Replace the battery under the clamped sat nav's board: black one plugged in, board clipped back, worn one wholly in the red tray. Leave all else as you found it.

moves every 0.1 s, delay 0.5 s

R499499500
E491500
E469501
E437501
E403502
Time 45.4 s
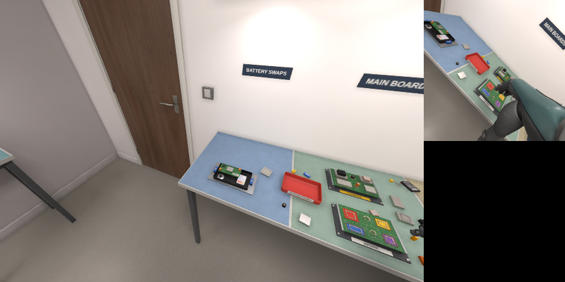C537 R627602274500600500518500598096t515488623i521606624m504606625r487607622l472604602e611602187 E511537

E376503
E359503
R499500499 E356503
E366503
E389503
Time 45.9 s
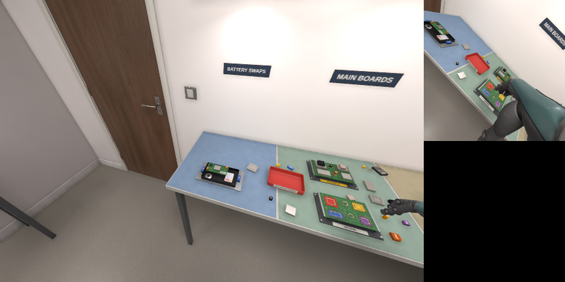C537 R618601292500600499503501600096t515488623i521606624m504606625r487607622l472604602e616602204 E503537

E422502
hold
hold
hold
hold
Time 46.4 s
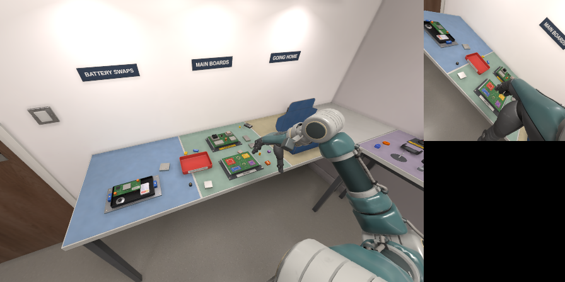C538 R547601350500600500437501577096t515488623i521606624m504606625r487607622l472604602e603602282 E461538

hold
hold
hold
B501498502
B506493510
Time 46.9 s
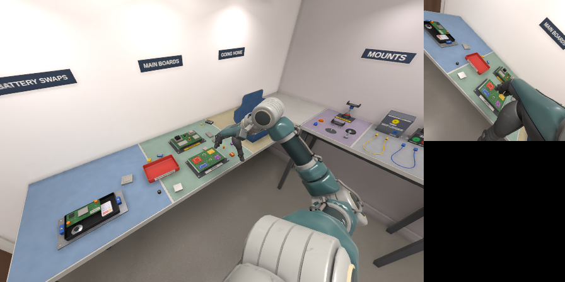C538 R520601356500600500422501563096t515488623i521606624m504606625r487607622l472604602e589601301 E450538

B512485522
B520476534
B526468544
B531463552
B534460558
B536458560
B536458560
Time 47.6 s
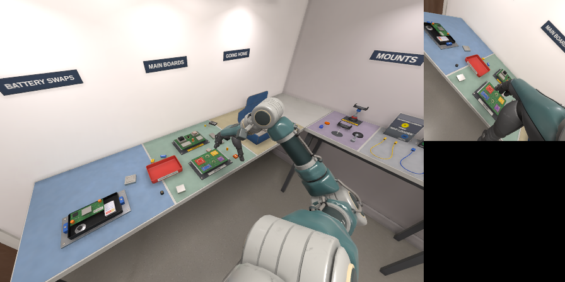C538 R520601356500600500422500563096t515488623i521606624m504606625r487607622l472604602e590602300 E450538

B534461557
B530465552
B525470544
B519476534
B513484522
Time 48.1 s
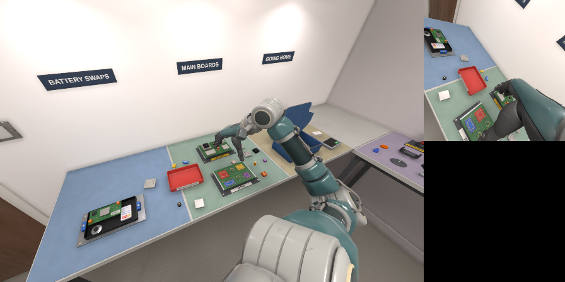C538 R520601356500600500422500563096t515488623i521606624m504606625r487607622l472604602e591601296 E450538

B506493510
hold
hold
hold
hold
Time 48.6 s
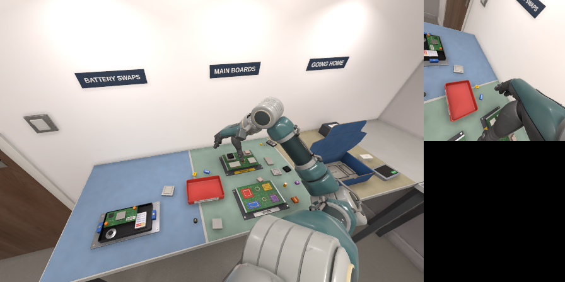C539 R520601355501600499422501563096t515488623i521606624m504606625r487607622l472604602e590601298 E450538

hold
hold
hold
hold
R500501499
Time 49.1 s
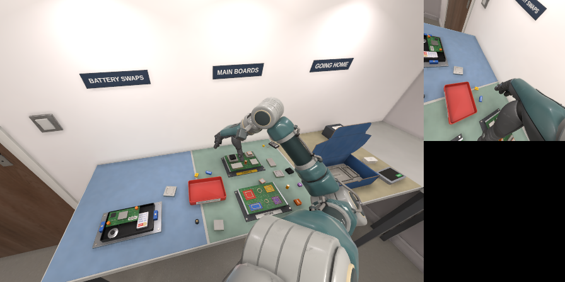C538 R520601356500600500422500563096t515488623i521606624m504606625r487607622l472604602e589601301 E450538

R500507499e500508499
R500516499e500516499
R499521499e500522499
R499522499e500522499
R499518498e500521501
R500511498e500514501
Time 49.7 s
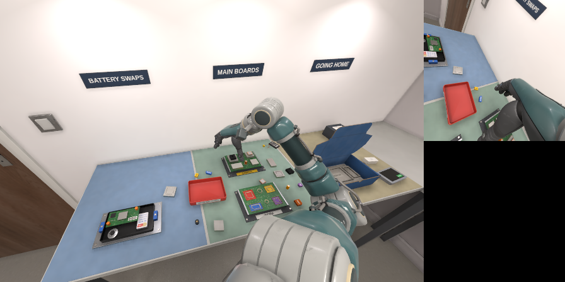C538 R520601356500600500422500563096t515488623i521606624m504606625r487607622l472604602e589602301 E450538

hold
hold
hold
hold
E502501
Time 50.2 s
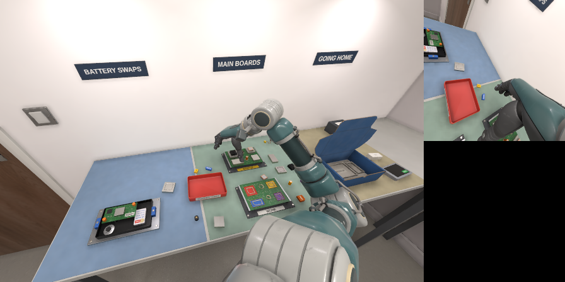C538 R520602356500600499422501563096t515488623i521606624m504606625r487607622l472604602e589602300 E450538

R499500499 E518508
E548522
E582538
E608550
E618555
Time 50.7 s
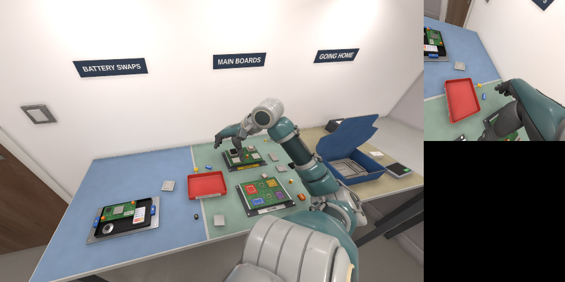C538 R520601356500600500422501563096t515488623i521606624m504606625r487607622l472604602e589602301 E450538

E608550
E581537
hold
hold
hold
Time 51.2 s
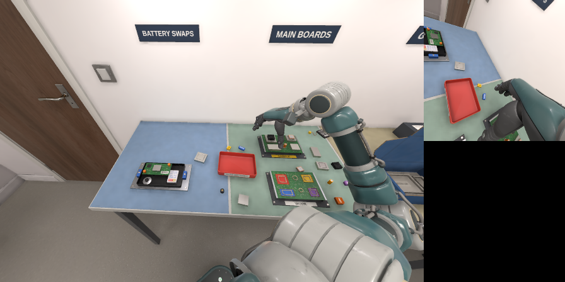C547 R563597345500600499448501585096t515488623i521606624m504606625r487607622l472604602e610598270 E469547

hold
hold
hold
hold
Rm500499500
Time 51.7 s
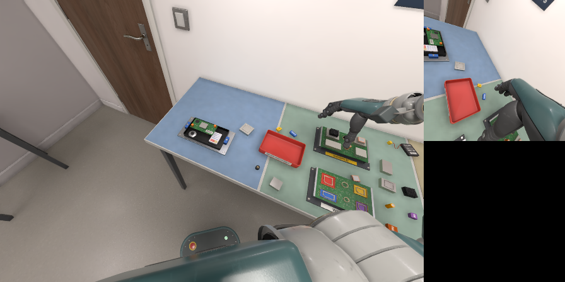C556 R599594321500600499479501598096t515488623i521606624m504606625r487607622l472604602e618594234 E489556

Ri498500500m500488501r500494501l500499500
Ri496500500m500457488r500467498l502482507
Ri495500500m502443464r502439474l505451500
Rm502458455r502447453l507439474
Ri498500500m502482467r504472453l505458452
Rl503486463
Rm500498493r500499492l500500482
Rm500500496r500500498l500501496
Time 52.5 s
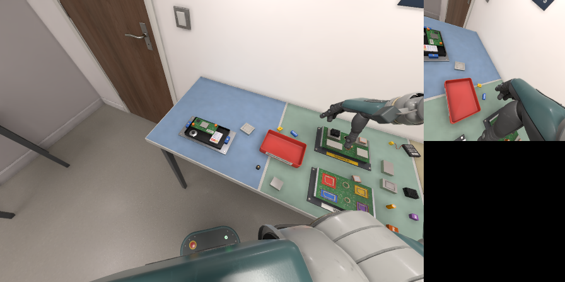C557 R599594320500600499480501598087t515488623i518605624m504573619r487582622l473592607e618594234 E489557

Rr500500498l500501497
Rr500500498e496508505
Rr500500498e493514510
Rr500501498e492515511
R496499501500501500500t500506502i500495502l501500500
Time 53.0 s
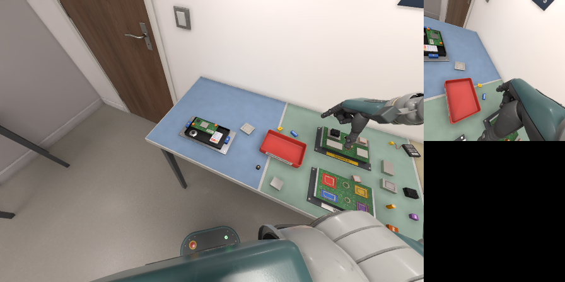C557 R599594320500600499480501598072t515488623i515605624m506543576r490539570l478538562e618594234 E489557

R491499502500502500500t500511502i500489502
R480502505501503500500t500511501i500489501e503494500
R469507509501505500500t500510499i500488496e503495503
R460512513501506499500t500508495i500490491
R455514516501507499500t500510490i500488484
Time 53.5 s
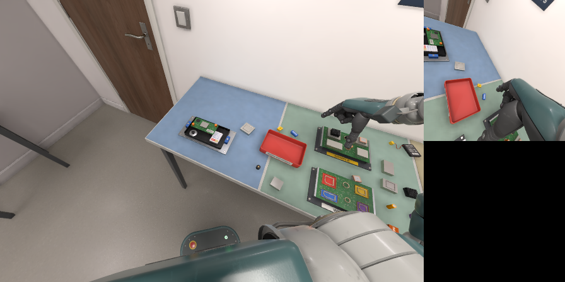C557 R599594320500600500480500598072t515488623i515605624m506543575r490540567l478539560e616598237 E489557

R453514516501508500500t501512483i501489486
R452514516501508501500t501510487i501490492
R454513515502507500500t500511492i501490498e505484531
R459512513502506500500t500510498i501490500e502485533
R462511512502506501500t501511499i501495500e499485534
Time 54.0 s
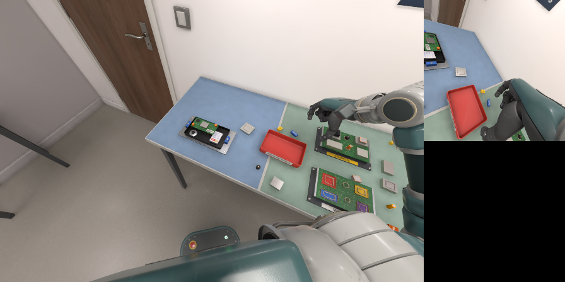C557 R585597325501600500488500599044t515505622i515584619m506543575r490540567l479539560e617596240 E489557

R463512511501506501500t500504499i500498499
R464512511501506500500t500504497i501492496m500500498r500500498l500500498
R462512511500506500500t500496500i500498500m500500499r500500499l500500499
R457514513500506501500t501501501l500500501
R452515514501507500500t501504500i501497500l501500500
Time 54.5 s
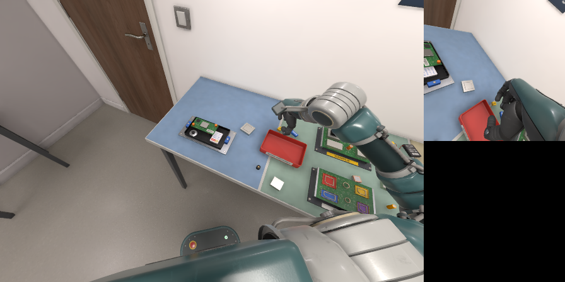C557 R562605333501600502501498600017t516523607i517567608m506543575r490540567l479539560e621586255 E489557

R451515514501507500500t500500501i500501500m500500501l500500501
R451514514501507500500t500501500
R452514514502507500500
R453514515502507500500
R453515515501507500500
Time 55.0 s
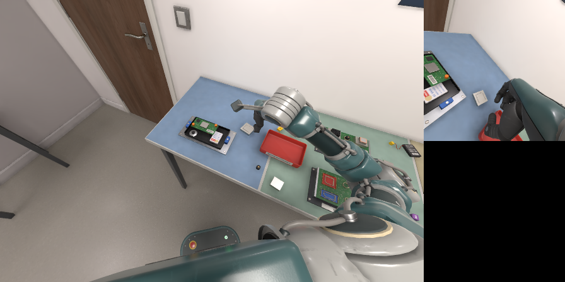C557 R542612340501600503512497599012t517527606i518564607m506543573r490540566l479539559e608595276 E489557

R452515515501508500500
R452515514501508500500e453504517
R453514514502507500500
R454514515502507500500
R456514514501507500500
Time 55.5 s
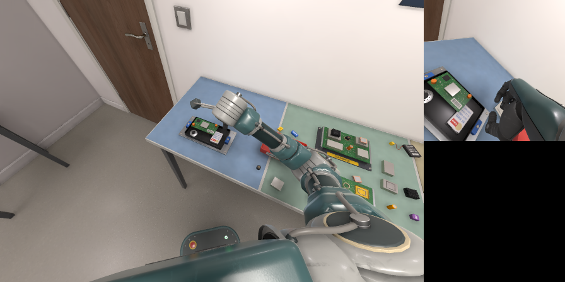C557 R517620348502600505526495597010t517529606i518565607m506543574r490540566l478539560e581608292 E489557

R462514511501506500500
R472512507501505500500
R487512503
R496509500
R500505499
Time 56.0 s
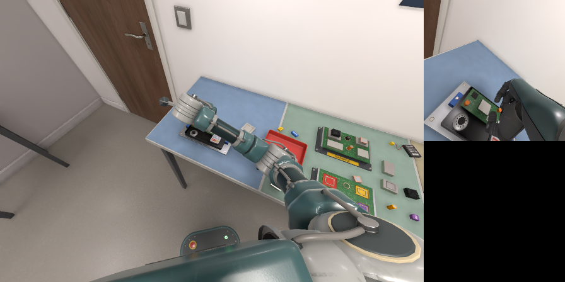C557 R492628356503600506539493592010t517529606i518565607m506543574r490540566l478539560e555611300 E489557

hold
hold
hold
hold
hold
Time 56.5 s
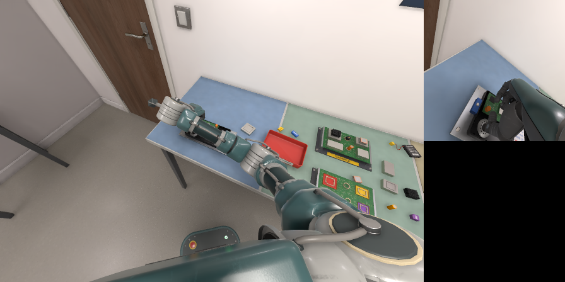C557 R483634359504600507544492589010t517529606i518565607m506543574r490540566l478539560e543611300 E489557

R499499498
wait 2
R499500498
hold
R499501499
R500506502
R501511504
R501513504
R501512503501500500500
R500509501
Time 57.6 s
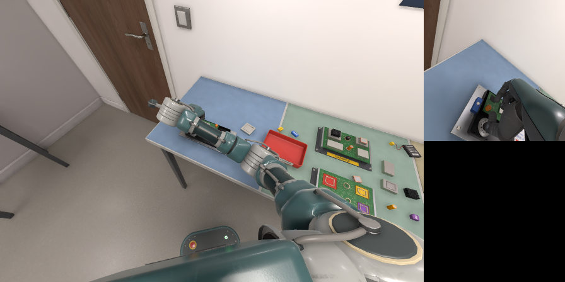C557 R483634359503600507544492590010t517529606i518565607m506543574r490540566l478539560e543612300 E489557

R500506500
Re501498502
hold
hold
hold
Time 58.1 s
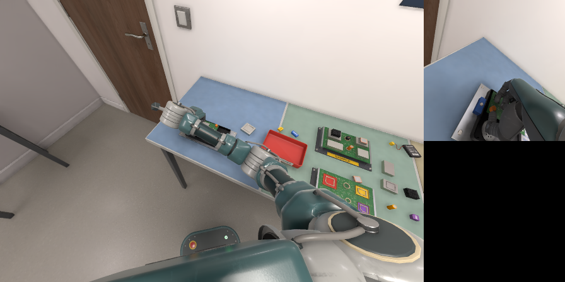C557 R483640361503600507544492590010t517529606i518565607m506543574r490540566l478539560e543613299 E489557

Rt500504500i500496500
Rt500505500
Ri500496500
Ri500495500
Rt500497500i501495500
R499500499i501495500
